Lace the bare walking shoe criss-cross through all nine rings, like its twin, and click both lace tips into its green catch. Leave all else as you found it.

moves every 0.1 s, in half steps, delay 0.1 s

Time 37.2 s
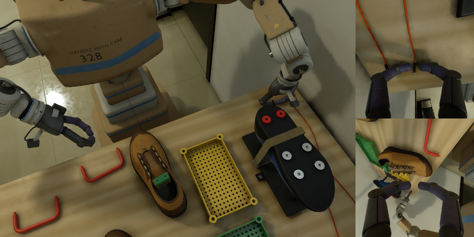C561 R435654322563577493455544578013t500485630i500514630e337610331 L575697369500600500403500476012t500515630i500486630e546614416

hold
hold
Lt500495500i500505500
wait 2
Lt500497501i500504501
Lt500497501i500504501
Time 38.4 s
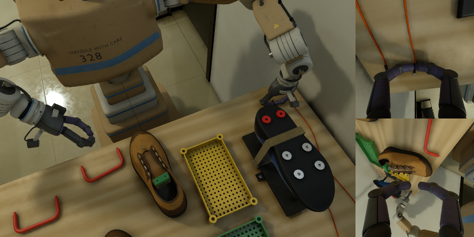C561 R435654322563577493455544578013t500485630i500514630e337610331 L575698369500600500403500476000t500509629i500492630e546615415

hold
hold
L498494504
L498488504
L498482502
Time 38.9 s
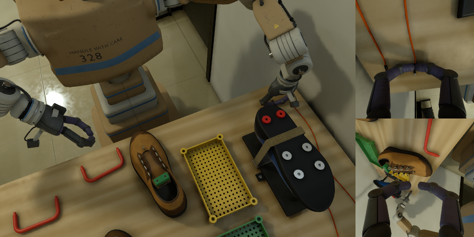C561 R435654322563577493455544578013t500485630i500514630e337610331 L575697369500600500403500476000t500509629i500492630e546614416

L496478502
L492474504500496500500
L486468504500490500500
L480460504500482500500
L476458506500478500500
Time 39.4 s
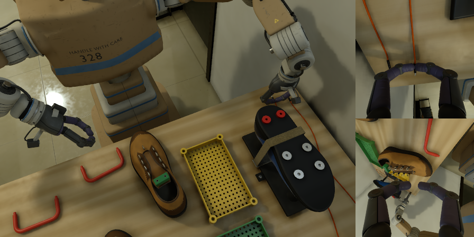C561 R435654322563577493455544578013t500485630i500514630e337610331 L574691369500600500404500472000t500509629i500492630e545610417

L482468506500484500500
hold
L496498502
hold
hold
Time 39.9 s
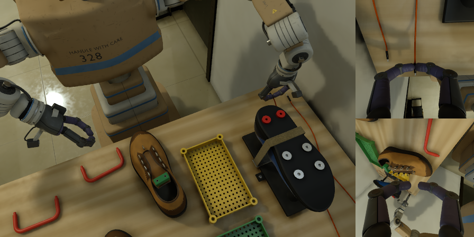C561 R435654322563577493455544578013t500485630i500514630e337610331 L571687370500600500407500463000t500509629i500492630e545608418

hold
R520504510 L470496506496484504500
R540510515e538494489 L442494509492470508500
R552512519e548490489 L430490511490464510500
R552512519 L430490509488462510500
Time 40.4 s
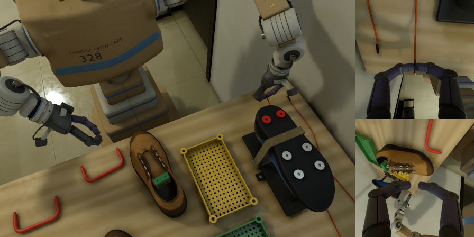C561 R442656324563577493455544578013t500485630i500514630e343608330 L562686371496600495414494449000t500509629i500492630e549608426

R550512517 L430490505488462510500e519504542
R550514517500500498500 L430488499488462512500e511496534
R550514517 L428488495490462512500e506498522
R550512517 L428486489490462512500e506502516
R548512517500498498500 L430486485490462512500
